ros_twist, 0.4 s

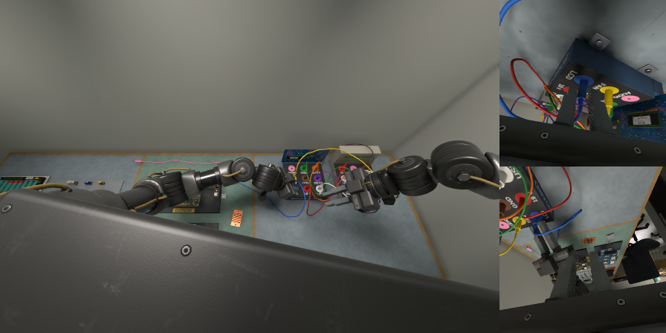R 356 -189 215, -13 63 -77, -98 -20 0, 21. L 445 -101 73, 31 -56 -77, 87 49 0, 18. Base. Head 12 60. Camera 116 13 759, 49 10 -87, 20 -98 0

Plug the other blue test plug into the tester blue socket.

right_twist: {linear: {x: 0.000, y: 0.000, z: 0.000}, angular: {x: 0.00, y: 0.00, z: 0.00}}
right_gripper: {position: 0.021}
left_twist: {linear: {x: -0.017, y: 0.043, z: 0.138}, angular: {x: 0.02, y: -0.10, z: -0.14}}
left_gripper: {position: 0.018}
cmd_vel: {linear: {x: 0.000, y: 0.000}, angular: {z: 0.000}}
head: {pan: 0.00, tilt: 0.00}
